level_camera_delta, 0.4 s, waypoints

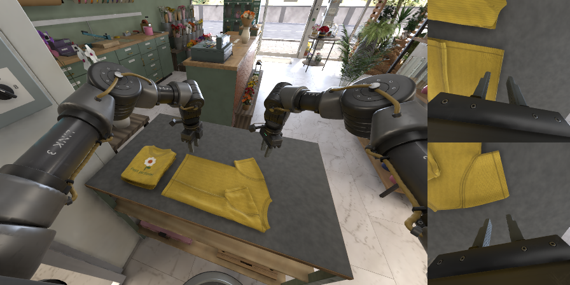R 241 518 495, 0 100 -1, -17 1 98, 33. L -94 519 525, 0 100 0, 41 0 91, 36. Base. Camera 1404, 0 68 73, 100 0 0

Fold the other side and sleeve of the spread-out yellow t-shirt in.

R503500499500501500500 L502500500500500500500 B500500526
